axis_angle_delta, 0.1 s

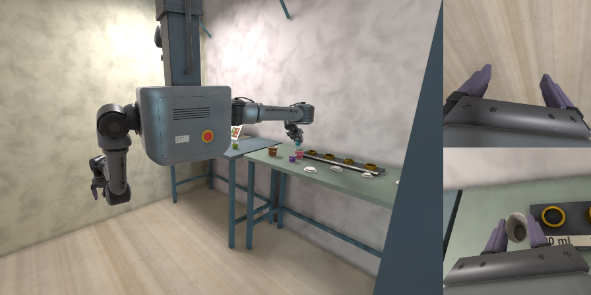R 291 -905 905, 27 -70 -66, -93 -36 0, 38. L 499 332 676, 7 -6 -100, -19 -98 4, 94. Base. Camera -834 256 1299, 86 -43 -28, -45 -89 -1

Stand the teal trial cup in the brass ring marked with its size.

right position: 0.1 0.0 0.0; rotation: 0.01 -0.98 0.17 0.1; gripper: 3.7
left position: 0.1 0.0 0.0; rotation: 0.24 -0.96 0.13 0.1
base: -4.8 -1.1 0.0
